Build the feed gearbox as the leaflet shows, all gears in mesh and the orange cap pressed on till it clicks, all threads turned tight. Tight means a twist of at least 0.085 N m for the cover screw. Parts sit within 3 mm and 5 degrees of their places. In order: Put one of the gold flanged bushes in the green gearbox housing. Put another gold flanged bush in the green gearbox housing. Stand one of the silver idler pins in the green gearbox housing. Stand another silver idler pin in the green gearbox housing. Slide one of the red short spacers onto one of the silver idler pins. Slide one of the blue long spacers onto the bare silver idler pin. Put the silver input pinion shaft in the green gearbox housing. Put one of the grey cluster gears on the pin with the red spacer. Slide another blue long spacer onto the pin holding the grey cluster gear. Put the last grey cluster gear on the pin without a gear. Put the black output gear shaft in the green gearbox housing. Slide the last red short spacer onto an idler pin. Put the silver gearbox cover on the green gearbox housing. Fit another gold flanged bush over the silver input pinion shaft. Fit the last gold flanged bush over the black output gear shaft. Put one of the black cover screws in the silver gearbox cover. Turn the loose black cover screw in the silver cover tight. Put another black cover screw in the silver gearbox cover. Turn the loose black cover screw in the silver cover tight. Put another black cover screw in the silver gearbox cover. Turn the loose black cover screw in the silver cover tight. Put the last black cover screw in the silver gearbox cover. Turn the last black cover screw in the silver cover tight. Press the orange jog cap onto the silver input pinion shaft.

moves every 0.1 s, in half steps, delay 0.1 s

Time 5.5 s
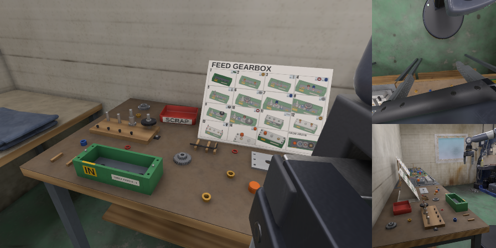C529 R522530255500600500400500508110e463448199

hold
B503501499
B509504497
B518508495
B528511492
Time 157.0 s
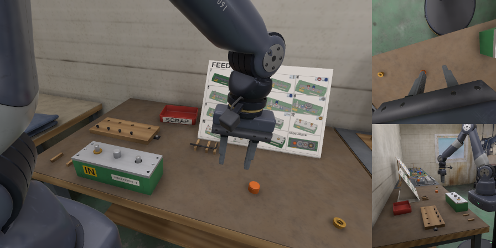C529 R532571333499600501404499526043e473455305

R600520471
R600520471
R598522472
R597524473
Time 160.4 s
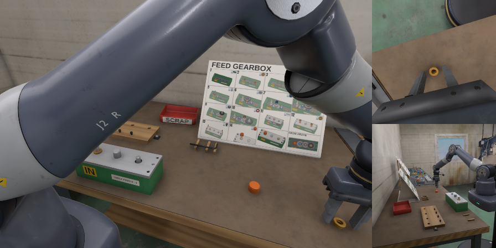C529 R588597318500600500404500526043e518492303

R498500501499500498460
hold
hold
R497498499
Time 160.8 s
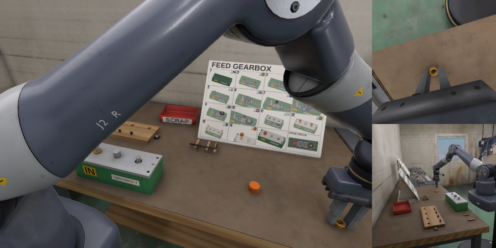C529 R588597318500600500404500526022e518492304

hold
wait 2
R498466501
R496432501
R481414505
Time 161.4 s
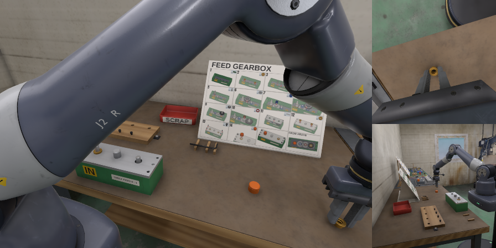C529 R588594318500600500404500526022e517490303

R459416511
R434428518
R414442521
R403454525
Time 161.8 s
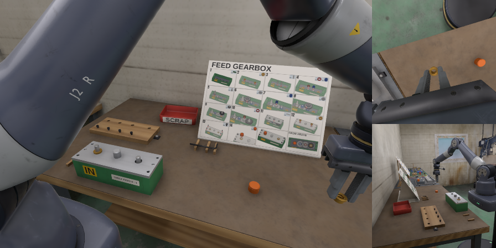C529 R580577321501600500404501526022e507477303

R399464527
R395472528
R395476528
R396480530
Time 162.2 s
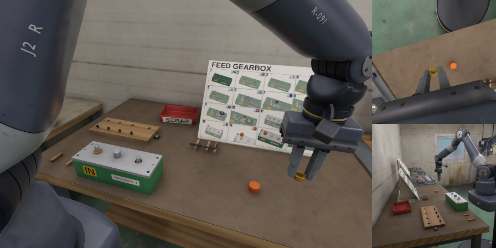C529 R558569326501600500404501526022e490463304

R394484531
R395488528
R395490528
R396492530
